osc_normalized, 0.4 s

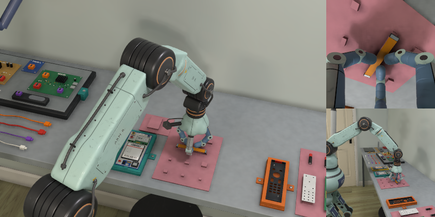R 562 -9 863, 0 0 -100, 95 30 0, 16, tips 0 -16 132, 14 8 132, -14 8 132. Base. Camera -501 -532 1989, 66 40 -63, 54 -84 4

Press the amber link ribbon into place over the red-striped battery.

[0.000, 0.000, 0.013, 0.000, 0.000, 0.000, 0.85, 0.000, 0.013, -0.006, -0.010, -0.005, -0.003, 0.009, -0.007, -0.003, 0.000, 0.000, 0.000]
